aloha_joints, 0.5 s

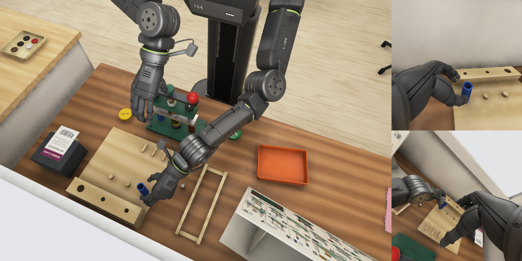R joints 119 14 -109 91 -99 69 -100, 568 16 283, 0 0 -100, 100 0 0, 81, tips 13 -10 103, 18 89 104, 3 90 105, -11 90 102, -24 88 86. L joints 57 11 -47 51 48 -39 51, 733 34 80, 14 -66 -74, -98 -21 0, 41, tips 13 -13 104, 20 -67 105, 5 -67 105, -8 -34 55, -18 -33 50. Torso joints 664. Base. Camera 850 268 798, -43 -22 -87, -41 91 -3
[0.994, 0.191, -0.824, 0.885, 0.835, -0.677, 0.883, 0.51, 0.013, -0.013, 0.104, 0.020, -0.067, 0.105, 0.005, -0.067, 0.105, -0.008, -0.034, 0.055, -0.018, -0.033, 0.050, 2.075, 0.243, -1.909, 1.584, -1.725, 1.205, -1.748, 1.00, 0.013, -0.010, 0.103, 0.018, 0.089, 0.104, 0.003, 0.090, 0.105, -0.011, 0.090, 0.102, -0.024, 0.088, 0.086, 0.664, 0.000, 0.000, 0.000]

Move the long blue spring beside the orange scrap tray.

[1.004, 0.125, -0.830, 0.778, 0.834, -0.620, 0.852, 0.52, 0.013, -0.012, 0.104, 0.020, -0.066, 0.105, 0.005, -0.066, 0.105, -0.008, -0.034, 0.056, -0.017, -0.033, 0.050, 2.075, 0.243, -1.909, 1.584, -1.725, 1.205, -1.748, 1.00, 0.013, -0.010, 0.103, 0.018, 0.089, 0.104, 0.003, 0.090, 0.105, -0.011, 0.090, 0.102, -0.024, 0.088, 0.086, 0.664, 0.000, 0.000, 0.000]
